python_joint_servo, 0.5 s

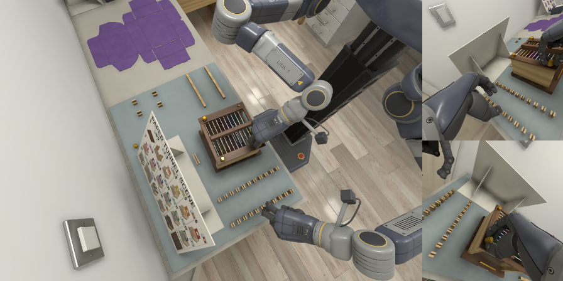R joints -7 97 -98 100 59 -96 112, 400 88 174, 3 -1 -100, 100 -9 3, 9, tips 15 34 124, 24 59 126, 6 57 125, -10 43 56, -22 41 51. L joints 79 74 -78 93 104 -68 -18, 471 292 187, -10 -31 -95, -85 52 -8, 30, tips 14 -24 125, 23 -69 125, 6 -69 125, -10 -40 66, -21 -40 59. Torso joints 571. Base. Camera 641 205 813, -14 -30 -94, -89 46 -1
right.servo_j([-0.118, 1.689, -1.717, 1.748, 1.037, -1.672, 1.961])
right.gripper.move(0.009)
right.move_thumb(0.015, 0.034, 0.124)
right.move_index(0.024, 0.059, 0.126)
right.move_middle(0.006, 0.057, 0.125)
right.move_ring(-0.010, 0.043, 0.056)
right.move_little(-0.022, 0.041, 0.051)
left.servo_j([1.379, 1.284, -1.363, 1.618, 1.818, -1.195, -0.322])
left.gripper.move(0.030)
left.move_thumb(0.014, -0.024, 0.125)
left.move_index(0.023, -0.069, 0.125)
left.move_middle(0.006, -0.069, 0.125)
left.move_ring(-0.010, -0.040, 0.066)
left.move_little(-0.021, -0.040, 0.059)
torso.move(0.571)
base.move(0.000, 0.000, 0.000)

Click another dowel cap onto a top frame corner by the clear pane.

right.servo_j([-0.123, 1.675, -1.750, 1.743, 1.022, -1.648, 1.978])
right.gripper.move(0.000)
right.move_thumb(0.018, 0.058, 0.114)
right.move_index(0.021, 0.043, 0.119)
right.move_middle(0.006, 0.047, 0.121)
right.move_little(-0.021, 0.041, 0.051)
left.servo_j([1.377, 1.283, -1.364, 1.614, 1.818, -1.194, -0.323])
left.move_thumb(0.015, -0.023, 0.125)
left.move_index(0.023, -0.068, 0.125)
left.move_little(-0.021, -0.040, 0.060)
